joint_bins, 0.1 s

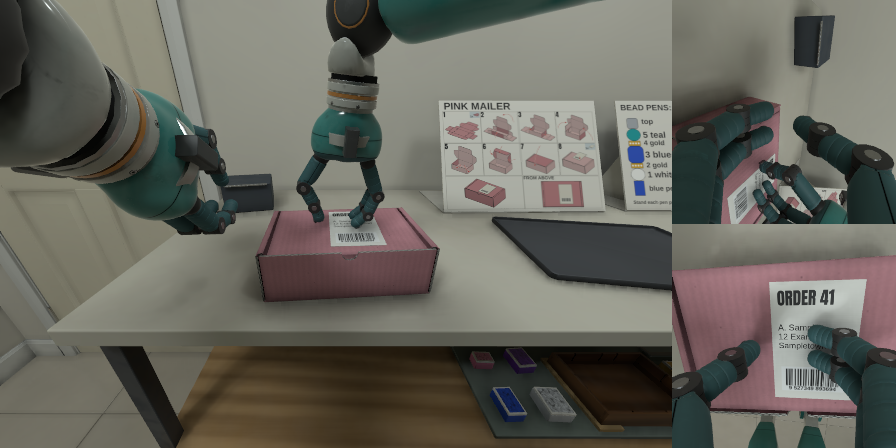R joints 97 34 -79 81 -94 75 -27, 537 -3 915, 14 10 -99, 8 -99 -9, 39, tips 0 -29 146, 12 27 147, -12 28 146. L joints 110 51 -115 139 -158 90 131, 474 139 970, 87 6 -50, 50 3 87, 16, tips 0 16 145, 12 -16 147, -12 -16 146. Torso joints 471. Base. Head 0 25. Camera 199 0 1054, 91 0 -42, 0 -100 0

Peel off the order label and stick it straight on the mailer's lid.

129 131 129 136 128 129 133 80 128 128 128 128 128 128 128 128 128 128 128 128 128 128 129 128 32 128 128 128 128 128 128 128 128 128 128 128 128 128 128 128
